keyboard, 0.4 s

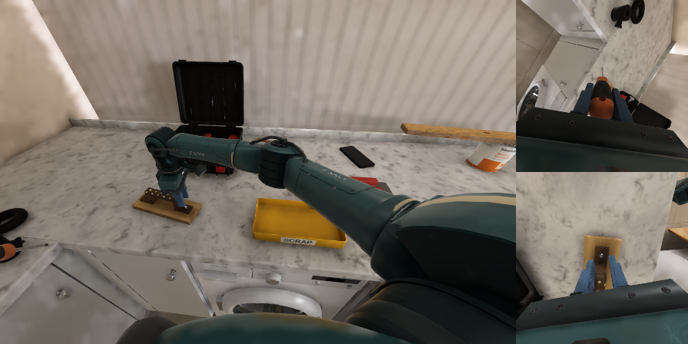R -240 447 408, -2 100 0, 4 0 -100, 26. L -424 274 132, -30 77 57, -27 -64 72, 32. Base. Head -28 39. Camera 521, 0 64 77, 100 0 0

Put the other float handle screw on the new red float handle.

R> f30 w1 L> x32
